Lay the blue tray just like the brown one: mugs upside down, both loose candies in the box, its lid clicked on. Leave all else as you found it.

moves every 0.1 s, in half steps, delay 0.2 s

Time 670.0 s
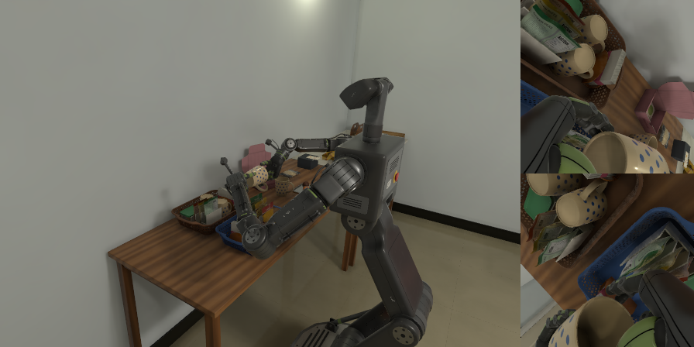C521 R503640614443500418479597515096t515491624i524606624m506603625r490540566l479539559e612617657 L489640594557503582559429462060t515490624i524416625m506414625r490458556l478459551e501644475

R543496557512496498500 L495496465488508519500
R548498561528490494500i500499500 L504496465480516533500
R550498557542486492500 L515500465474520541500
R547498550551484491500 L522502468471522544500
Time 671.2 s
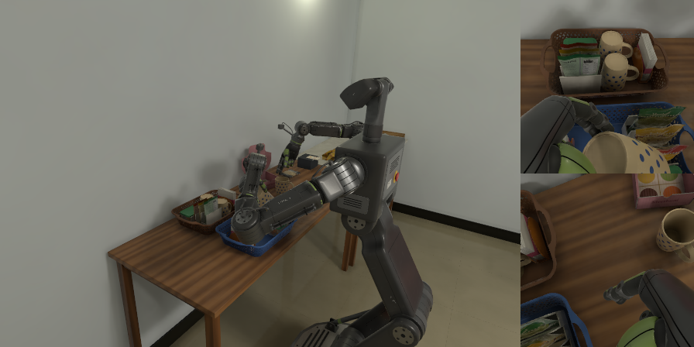C521 R532644646472577443478552582094t515491624i523598627m506603625r490540566l479539559e628601661 L501647573543583535587473459060t515490625i524416625m506414625r490458556l478459551e492627474

R538506522554484490500 L542514483470522546500
R537506520554484490500 L538516486472522547500
R532506516557482489500 L532518490475518539500
R530506512557482489500 L525520491481514529500
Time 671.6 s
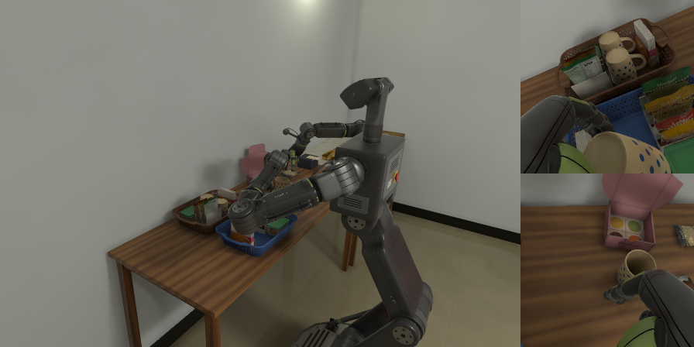C521 R541647652484596477470518594094t515491624i523598627m506603625r490540566l479539559e631599661 L509651569515598511585493448060t515490625i524416625m506414625r490458556l478459551e489625485

R523504507550484490500e496498500 L516516492488510519500e497494527
R519504506538488492500
R512502503526492495500
hold
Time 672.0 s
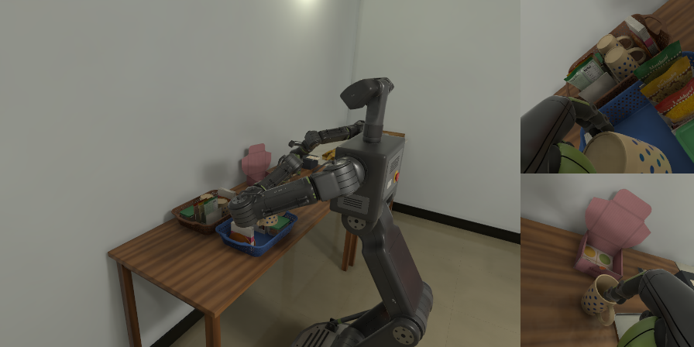C521 R546648656491599508460489591094t515491624i523598627m506603625r490540566l479539559e631599661 L512654568500600500582500442060t515490625i524416625m506414625r490458556l478459551e489625492

hold
R501498498
hold
hold
hold
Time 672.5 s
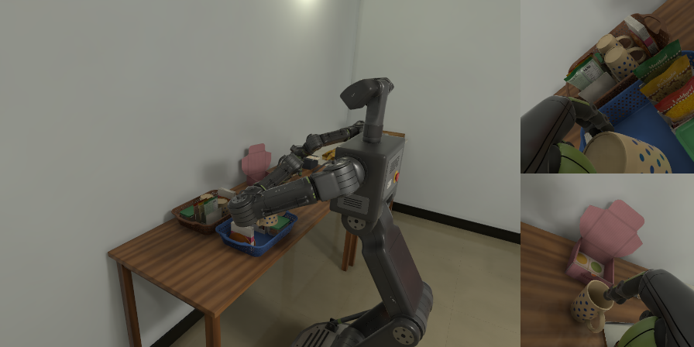C521 R547649657493598516458483589094t515491624i523598627m506603625r490540566l479539559e631600661 L512654568500600501582500442060t515490625i524416625m506414625r490458556l478459551e489624492

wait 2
L492500518497486501500e497490533
L484504539495474502500e497478566
L485518541494472504500e497480564
L490536530497478503500e501488544
L494548515499486502500e499488519
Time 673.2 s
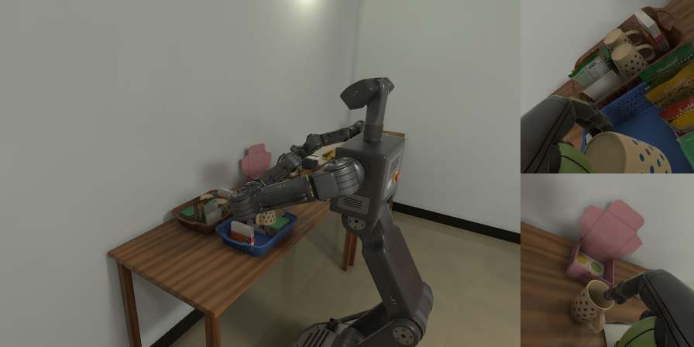C521 R547649657493598516458483589094t515491624i523598627m506603625r490540566l479539559e631600661 L509657574499600497589500455060t515490625i524416625m506414625r490458556l478459551e488621502

L497552501e499494502
L500554496e504512495
L502558496e507524494
L501558498
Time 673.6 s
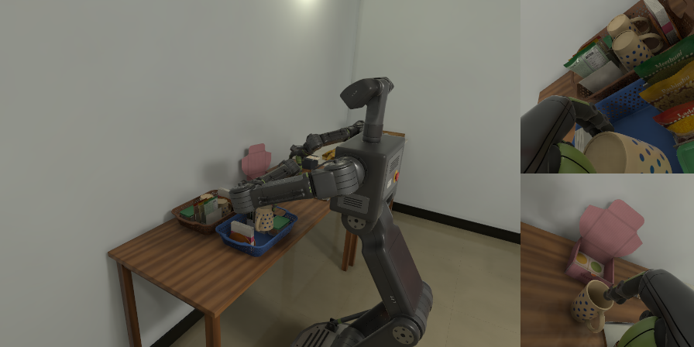C521 R547649657493598516458483589094t515491624i523598627m506603625r490540566l479539559e631599661 L508668576498600497592500460060t515490625i524416625m506414625r490458556l478459551e489621504

L500552500500502500500
L502540501500512500500
L506528502500524500500
L506520502500528500500
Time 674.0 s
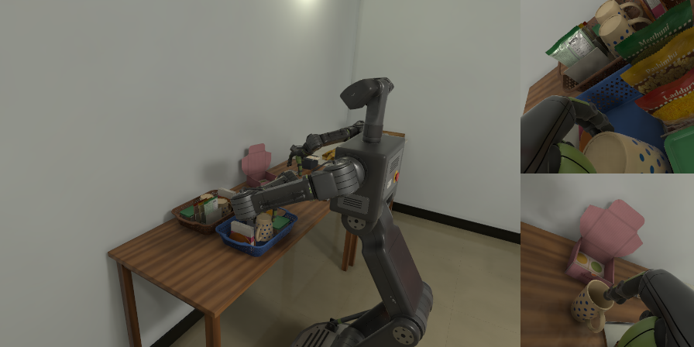C521 R547649657493599516458483589094t515491624i523598627m506603625r490540566l479539559e631599661 L509680576498600496590500457060t515490625i524416625m506414625r490458556l478459551e490626502

L506518502500524500500e500510478
L502516501502514501500e502510486
L501512498502506501500e501506492
L501506498
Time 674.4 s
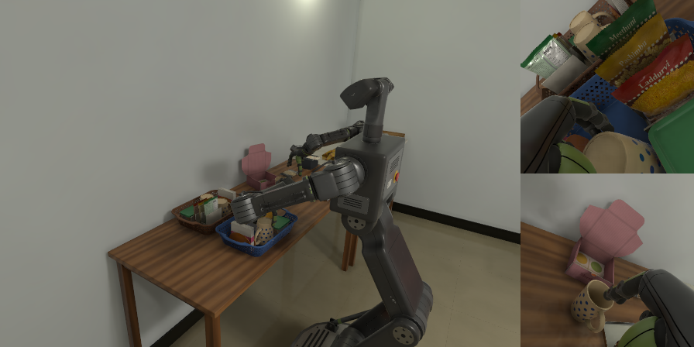C521 R547649657493599516458483589094t515491624i523598627m506603625r490540566l479539559e631600661 L509684577498600497582500442060t515490624i524416625m506414625r490458556l478459551e490628498

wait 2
Lt502480498i499510500m499510499r500499499l500499500
Lt501491500i500504500m500505500
Lt500501500i500499500m500499500r500501500l500501500
Lt500503500i500498500m501498500r500501500l500501500
Lt500504500i500496500m500496500
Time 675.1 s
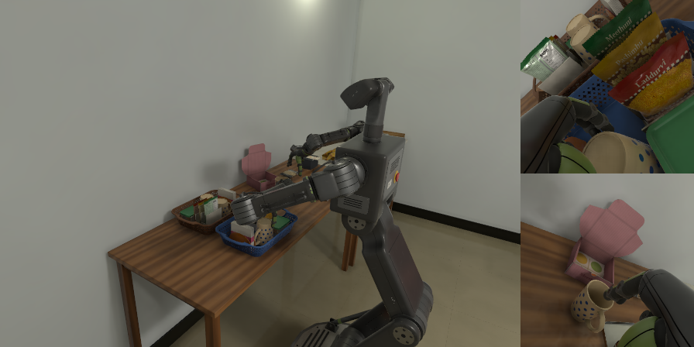C521 R547649657493598516458483589094t515491624i523598627m506603625r490540566l479539559e631600661 L509684577497600497581501442061t515491625i524416626m506414625r490457556l478458551e490628498

Lt500508500i500492500m500493500r500500503l500500502
Lr500501503l501501505
Lt500504500i500496500m500498500r500501507l501501504
hold
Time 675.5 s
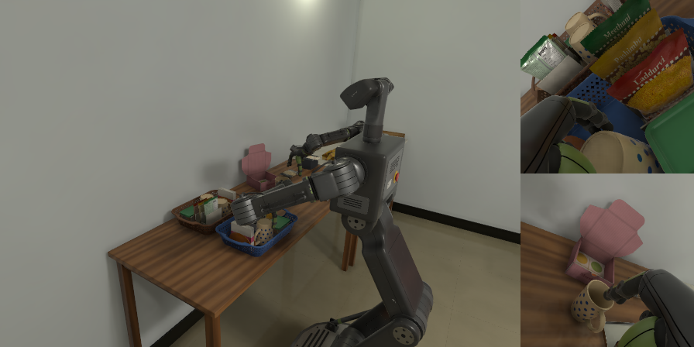C521 R547649657493599516458483589094t515491624i523598627m506603625r490540566l479539559e631600661 L509685577497600497581500442073t515497625i524410626m506408625r490458557l478459552e490628498

Lr500500503l501501503
Lr500500502
Lr500500502
Ll500500502
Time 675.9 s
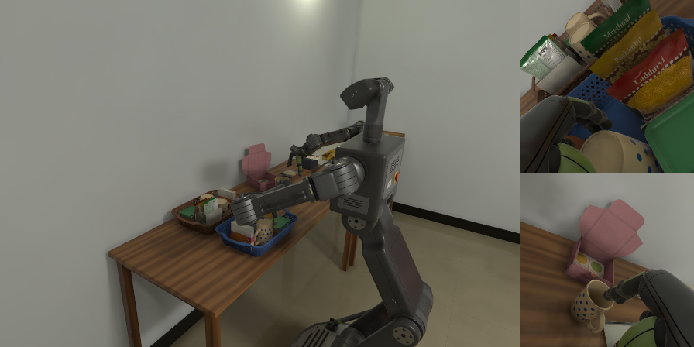C521 R547649657493598516458483589094t515491624i523598627m506603625r490540566l479539559e631600661 L509685577497600497581501442077t515499625i524408626m506407625r490459563l479461557e490628498

Rt500499500i500506498m500501500 Lr500500502
R498502516500508500500t500496499i500508497m500504500 L502486496
R496510542497520501500 L502470496
R494514562495536502500i501506498 L499452497
R490516576493550501500 L501440498
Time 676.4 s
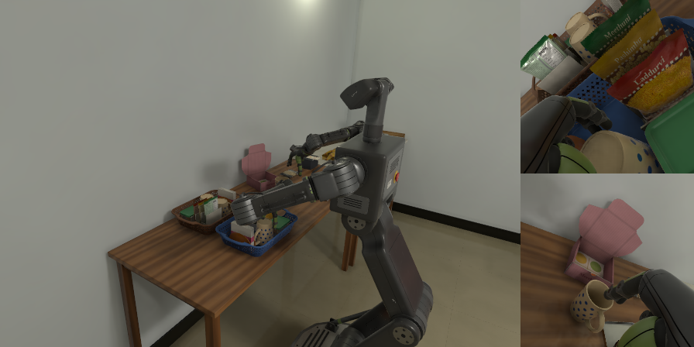C521 R547649660493599516461483591096t515489623i523600626m506605625r490540566l479539559e630600661 L510684577497600497581500442077t515499625i524408626m506407625r490460566l479461559e490627498

R487518583491556501500 L496426494500498500500
R488518586491558501500e447504497 L488416486500496500500e484454496
R490518587491558501500e443504496 L472420469501488503500e483450478
R491520585493558501500e440510493 L453432450504480506500
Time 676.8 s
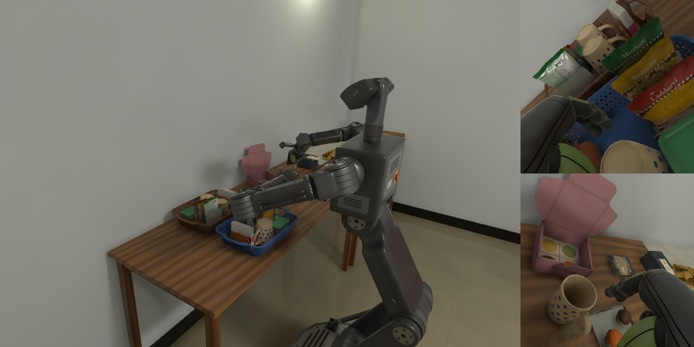C521 R545654677497599510497490599096t515487623i524603625m506606625r490540566l479539559e621602661 L509670577497600497582501443076t515499625i524408626m506407625r490460566l479461559e487620498

R493522575493558501500e431516489 L440446441506476507500
R492522566493558501500e424516484 L432456433504476506500
R494526552494548500500i500503499e430512482 L429466432504478506500
R496528535496534500500e447516482 L427474431503478508500
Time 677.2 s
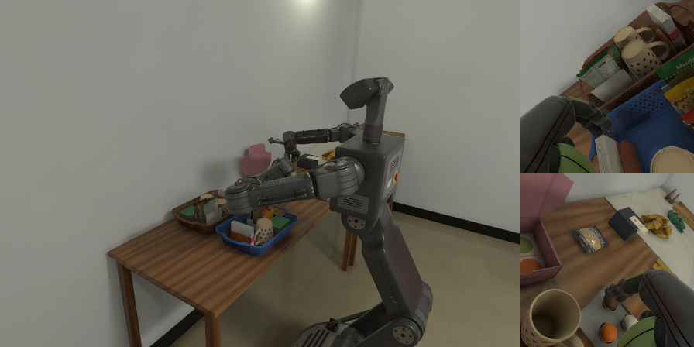C521 R543659694500600504539497592096t515487623i524603625m506606625r490540566l479539559e607604659 L498656567494600500589506455076t515499625i524408626m506407625r490460566l479461559e485612486

R499518519497520501500e469512487 L428478429503478508500
L428480429504476506500
L429484432504474506500
L429486432505474509500
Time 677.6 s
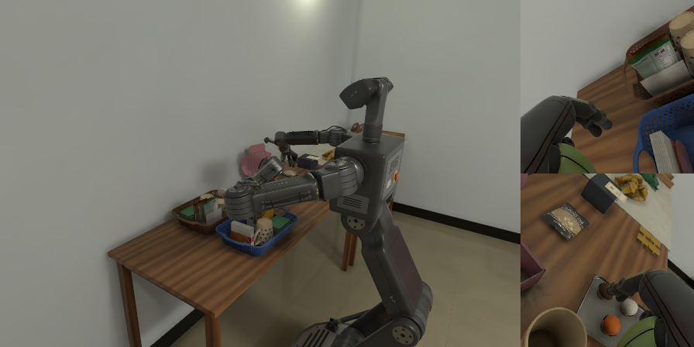C521 R542664701500600499559501581096t515487623i524605625m506606625r490540566l479539559e600606656 L481651552489599501595511471076t515499625i524408626m506407625r490460566l479461559e488608468

R503498499 L439490442503478508500
L455494457502482505500
L477496477503488503500
L493496491
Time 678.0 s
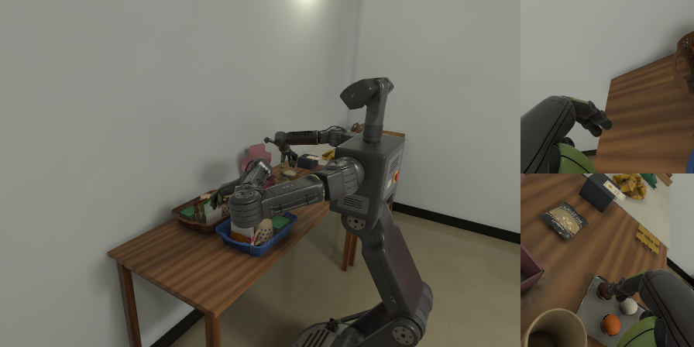C521 R542664701500600500559500581096t515487623i524605625m506606625r490540566l479539559e600606656 L467649539484599502598516488076t515499625i524408626m506407625r490460566l479461559e492606457

L501498498
hold
hold
hold
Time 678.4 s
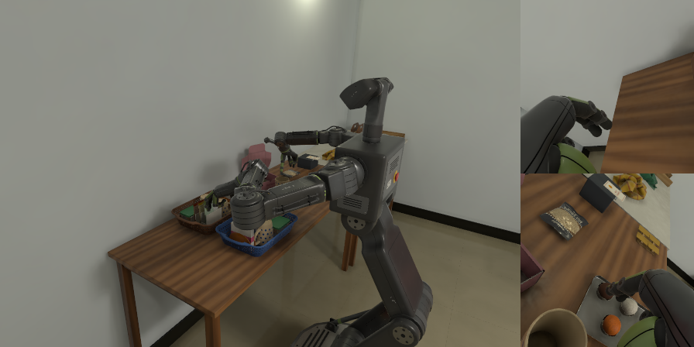C521 R542664701500600500559500581096t515487623i524605625m506606625r490540566l479539559e600606656 L465649537483599502598517492076t515499625i524408626m506407625r490460566l479461559e493606457

hold
hold
L502498501
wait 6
R487518505
R473540513
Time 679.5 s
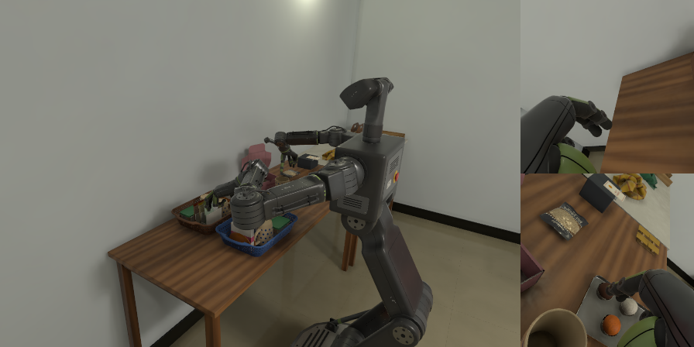C521 R542664701500600500559500581096t515487623i524605625m506606625r490540566l479539559e600606656 L465649537483599502598517492076t515499625i524408626m506407625r490460566l479461559e492607457

R473558513
R482564508
R492558503
R500548500502500501500
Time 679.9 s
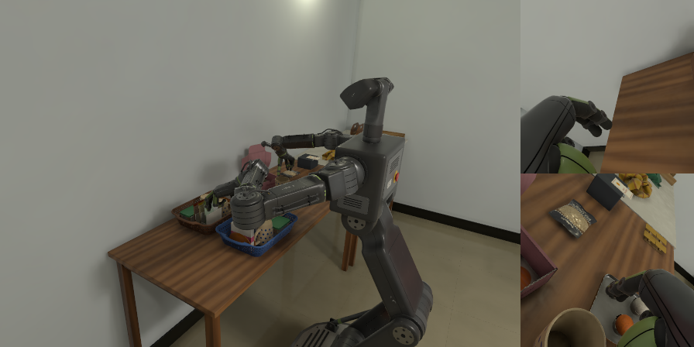C521 R537674703500600499559500581096t515487623i524605625m506606625r490540566l479539559e591612652 L464649537483599502598517492076t515499625i524408626m506407625r490460566l479461559e492607457

R504534500
R503524499
R503512499
hold
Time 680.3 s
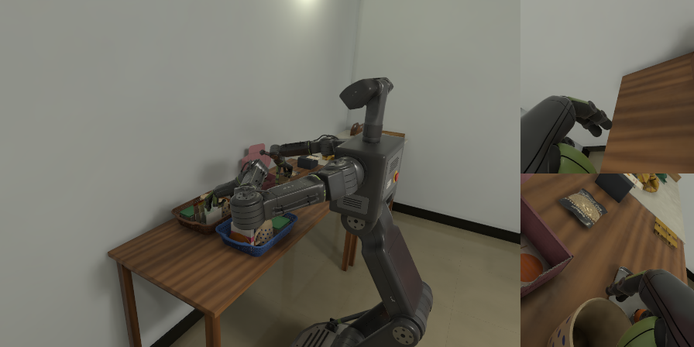C521 R536684704500600500559500581096t515487623i524605625m506606625r490540566l479539559e588617649 L465649537483598502598517492076t515499625i524408626m506407625r490460566l479461559e492606457

hold
hold
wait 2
R503496499
hold
